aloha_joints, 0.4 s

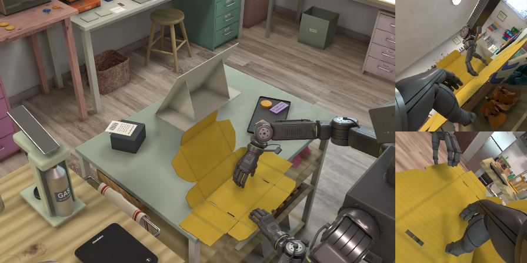R joints 67 28 -76 72 97 -65 -60, 559 -68 818, 6 -4 -100, -8 100 -5, 60, tips 13 3 105, 18 76 105, 3 76 105, -10 76 102, -23 78 91. L joints 18 48 -78 129 -56 -60 91, 397 65 812, 66 -23 -71, -67 22 -70, 61, tips 13 -3 104, 18 -76 105, 3 -76 105, -10 -76 102, -23 -76 91. Torso joints 674. Base. Camera -111 968 2027, 52 -58 -62, -74 -68 1
[0.321, 0.836, -1.365, 2.251, -0.985, -1.040, 1.593, 0.75, 0.013, -0.003, 0.104, 0.018, -0.076, 0.105, 0.003, -0.076, 0.105, -0.010, -0.076, 0.102, -0.023, -0.076, 0.091, 1.163, 0.491, -1.320, 1.262, 1.696, -1.127, -1.056, 0.74, 0.013, 0.003, 0.105, 0.018, 0.076, 0.105, 0.003, 0.076, 0.105, -0.010, 0.076, 0.102, -0.023, 0.078, 0.091, 0.674, 0.000, 0.000, 0.000]

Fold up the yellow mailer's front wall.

[0.334, 0.678, -1.351, 2.077, -1.110, -1.055, 1.646, 0.75, 0.013, -0.003, 0.104, 0.018, -0.075, 0.105, 0.003, -0.076, 0.105, -0.010, -0.077, 0.102, -0.023, -0.077, 0.091, 1.148, 0.477, -1.324, 1.233, 1.694, -1.118, -1.078, 0.74, 0.014, 0.003, 0.105, 0.017, 0.076, 0.105, 0.003, 0.076, 0.105, -0.010, 0.076, 0.102, -0.023, 0.078, 0.091, 0.674, 0.000, 0.000, 0.000]
